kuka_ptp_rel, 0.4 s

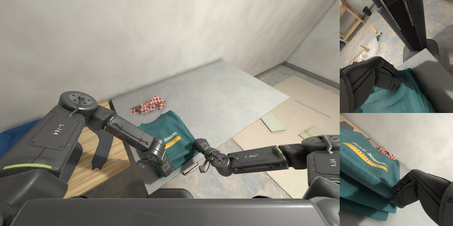R joints 59 55 -123 122 -36 -53 113, 377 -141 869, 28 18 -94, 88 35 33, 3, tips 9 27 105, 18 41 105, 2 43 107, -12 41 103, -24 40 92. L joints 79 21 -128 121 64 -46 -33, 261 39 871, 29 19 -94, 71 62 34, 0, tips 19 -37 103, 18 -50 107, 3 -46 105, -11 -41 103, -23 -41 92. Torso joints 837. Base. Head 0 52. Camera 129 -1 1500, 61 0 -79, 0 -100 0

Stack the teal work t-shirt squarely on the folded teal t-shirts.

R: GRIP(0.0)
L: PTP_REL {A1 -0.17, A2 0.11, A3 -0.13, A4 -0.06, A5 -0.26, A6 0.07, A7 -0.01}
